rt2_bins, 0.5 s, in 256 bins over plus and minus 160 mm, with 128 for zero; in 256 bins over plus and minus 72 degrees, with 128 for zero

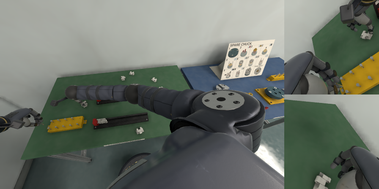R 670 34 44, 0 0 -100, 100 -2 0, 34, tips 15 14 124, 15 80 125, 6 44 74, -10 40 66, -21 39 60. L 595 240 141, 3 3 -100, -87 49 -2, 0, tips 15 -38 124, 24 -54 125, 6 -52 126, -10 -41 60, -22 -40 55. Base. Head -39 54. Camera 108 -46 650, 46 -37 -81, -63 -78 0

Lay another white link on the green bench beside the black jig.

0 126 125 110 128 128 129 194 128 133 128 128 122 128 128 128 128 128 128 128 128 128 128 128 128 128 128 128 128 253 128 128 128 128 128 128 128 128 128 128 128 128 128 128 128 128 128 128 128 128
